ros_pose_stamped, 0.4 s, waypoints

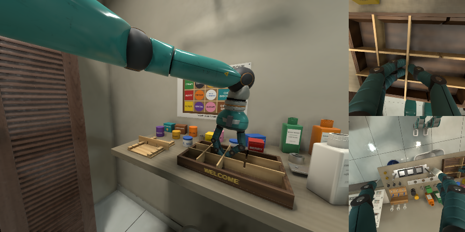R 476 -305 426, 0 1 -100, 0 100 1, 126, tips 0 -75 146, 12 74 147, -12 74 147. L 570 167 43, 1 12 -99, 7 -99 -12, 1, tips 0 10 145, 12 -9 146, -12 -9 146. Base. Head 40 8. Camera 178 60 220, 76 64 -14, 64 -77 0
right_pose: {position: {x: 0.4758, y: -0.3050, z: 0.4263}, orientation: {x: 0.001, y: 1.000, z: 0.003, w: 0.001}}
right_gripper: {position: 0.1261}
right_thumb: {thumb_x: 0.0000, thumb_y: -0.0749, thumb_z: 0.1456}
right_index: {index_x: 0.0115, index_y: 0.0736, index_z: 0.1467}
right_middle: {middle_x: -0.0115, middle_y: 0.0736, middle_z: 0.1467}
left_pose: {position: {x: 0.5696, y: 0.1665, z: 0.0426}, orientation: {x: -0.998, y: -0.036, z: -0.007, w: 0.059}}
left_gripper: {position: 0.0013}
left_thumb: {thumb_x: 0.0000, thumb_y: 0.0097, thumb_z: 0.1446}
left_index: {index_x: 0.0115, index_y: -0.0087, index_z: 0.1464}
left_middle: {middle_x: -0.0115, middle_y: -0.0087, middle_z: 0.1461}
base: {forward: 0.0000, left: 0.0000, turn_left: 0.000}
head: {pan: 0.700, tilt: 0.141}

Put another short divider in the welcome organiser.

right_pose: {position: {x: 0.4759, y: -0.3049, z: 0.4268}, orientation: {x: 0.001, y: 1.000, z: 0.003, w: 0.002}}
left_pose: {position: {x: 0.5696, y: 0.1666, z: 0.0414}, orientation: {x: -0.998, y: -0.036, z: -0.007, w: 0.059}}
left_gripper: {position: 0.0103}
left_thumb: {thumb_x: 0.0000, thumb_y: 0.0141, thumb_z: 0.1446}
left_index: {index_x: 0.0115, index_y: -0.0142, index_z: 0.1462}
left_middle: {middle_x: -0.0115, middle_y: -0.0135, middle_z: 0.1460}
base: {forward: -0.0001, left: 0.0002, turn_left: 0.000}
